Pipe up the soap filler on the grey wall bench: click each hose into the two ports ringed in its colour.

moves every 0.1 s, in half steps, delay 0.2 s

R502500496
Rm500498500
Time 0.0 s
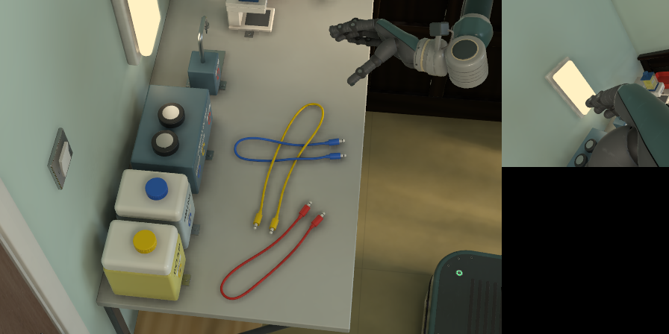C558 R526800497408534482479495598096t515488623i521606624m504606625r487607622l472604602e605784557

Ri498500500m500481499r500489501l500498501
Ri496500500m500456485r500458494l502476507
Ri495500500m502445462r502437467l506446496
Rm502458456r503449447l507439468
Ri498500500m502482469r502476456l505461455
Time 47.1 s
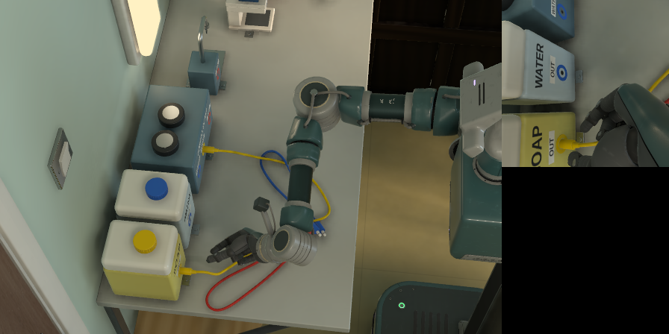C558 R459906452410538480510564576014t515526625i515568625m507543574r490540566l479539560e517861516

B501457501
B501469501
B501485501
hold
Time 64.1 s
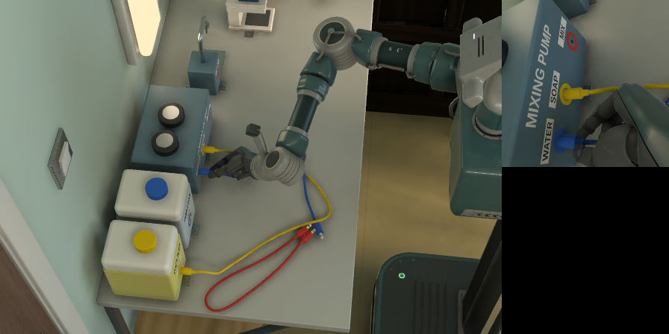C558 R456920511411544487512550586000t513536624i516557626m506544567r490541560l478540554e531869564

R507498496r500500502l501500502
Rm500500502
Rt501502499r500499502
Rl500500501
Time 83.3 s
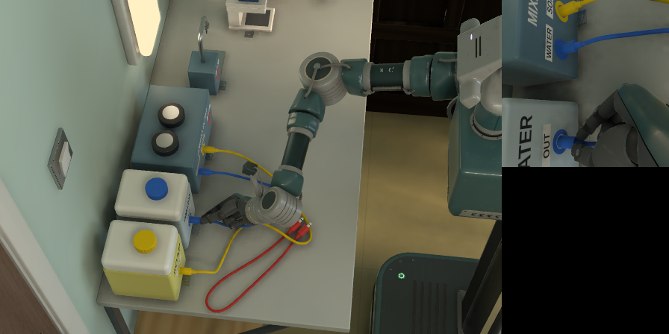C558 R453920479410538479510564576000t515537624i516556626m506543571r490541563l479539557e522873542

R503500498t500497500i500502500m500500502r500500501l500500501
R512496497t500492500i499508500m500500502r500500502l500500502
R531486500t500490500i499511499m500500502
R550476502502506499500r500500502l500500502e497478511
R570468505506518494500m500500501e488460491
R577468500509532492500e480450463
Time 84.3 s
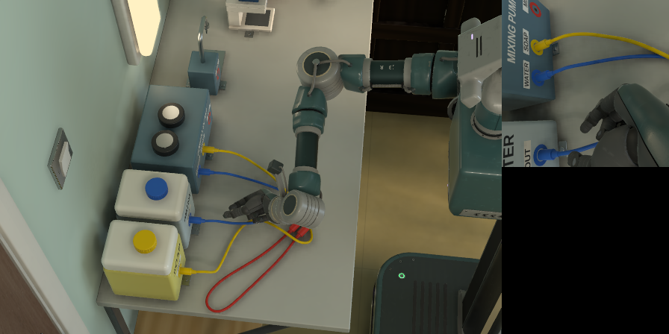C558 R469914480410543497527560576014t515526625i515567625m506544574r490541566l478539560e520864538

R541488487507554477500e492454421
R537488487503556477500e496450428
R533488489501556478500e500456437
R529490490498554478500
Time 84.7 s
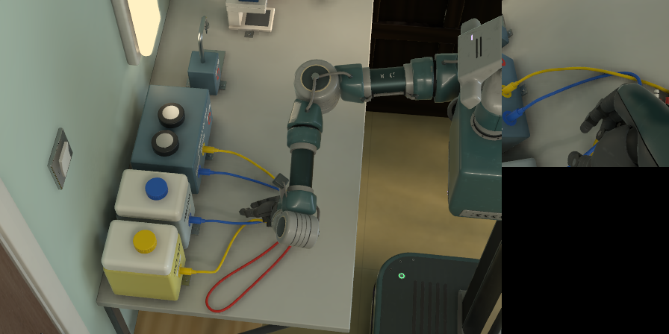C558 R480911480422554532560549564014t515526625i515567625m506544574r490541566l479539560e517856522

R524492490496554477500
R522494489494554478500
R517492490492554479500
R516492488490554480500
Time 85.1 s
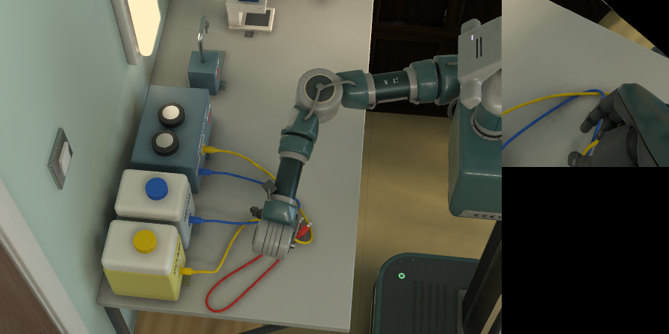C558 R486910479449565556586537536014t515526625i515567625m506544574r490541566l479539560e517850512

R513492490487554482500
R511492491485554483500
R510494494484554484500
R509496492482554485500
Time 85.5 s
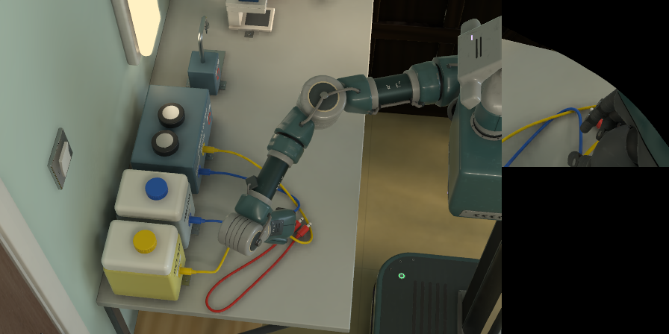C558 R490909477482573565597525499014t515526625i515567625m506544574r490541566l479539560e518848507

R509498492481554488500
R508500493482554490500e497532546
R509502495481552492500e495536559
R509508495483548494500
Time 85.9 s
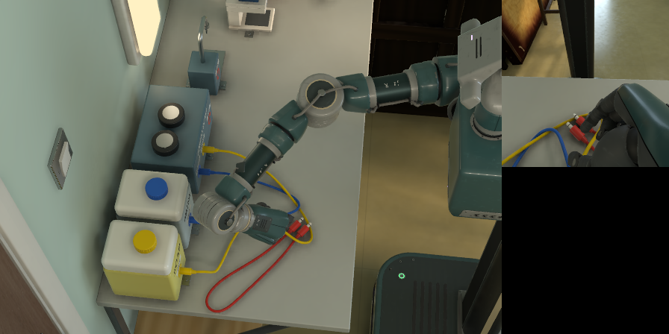C558 R493908475513581557591513461014t515526625i515567625m506544574r490541566l479539560e517851511

R510516494484542496500
R511522496487532498500
R513532499e504516530
R511530503e502510511
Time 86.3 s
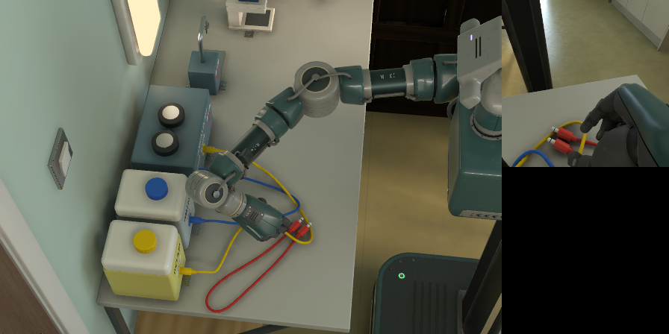C558 R495910473533586539573503432014t515526625i515567625m506544574r490541566l479539560e517856523

R507520500500500500500
hold
hold
hold
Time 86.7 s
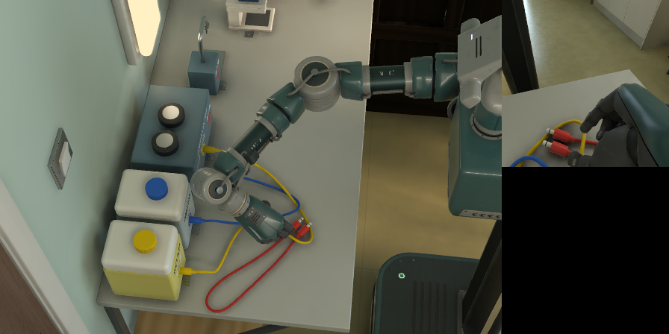C558 R497915473536587534568500427014t515526625i515567625m506544574r490541566l479539560e517859527

R510510505508498490500t500503500i500497500
R517524513515498482500t500509498i501493499m500500499r500500499l500500499e505542474
R524538516518498480500t500503500i500499500m499500500r500499500
R524542516514498485500t500507499i500495499
R520538514509498492500t501514496i502486496m500500497r500500498l501501498
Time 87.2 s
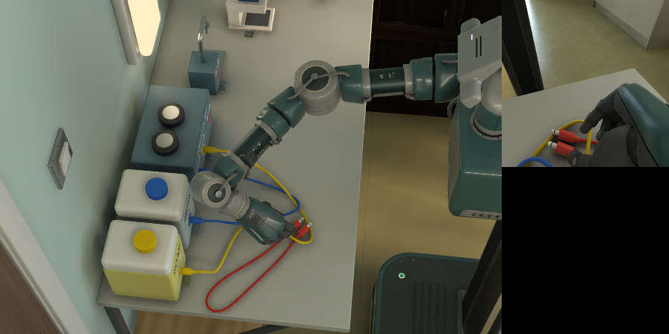C558 R498917474541583538568500427009t515529624i515564625m506543574r490541566l478539560e518862525

R512532509t500502500i500498500m501500500r499500500l501500500
R505524504t499493501i499505501m500500501r500500501
R501520502m500500502
R498516501t500494501i499505501l500500501
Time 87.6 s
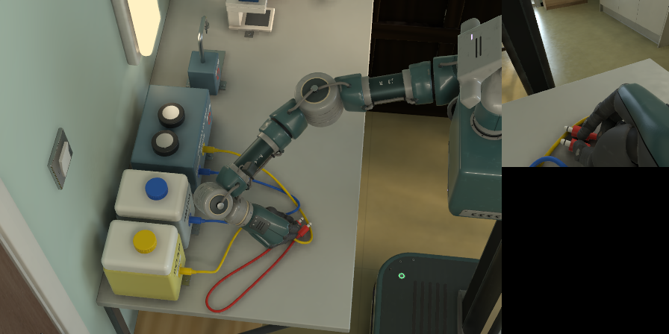C558 R502925477547577544569500428000t516540622i517555623m506544572r490540565l479539558e519868524

R498514501
R498510501
R501508502
R501504502
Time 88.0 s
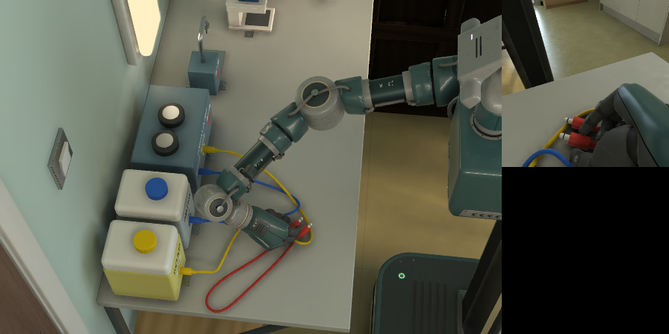C558 R502928478547577544569500428008t515530624i515563625m506544574r490540566l479539560e519870522

hold
hold
hold
Rt500505500i500496500
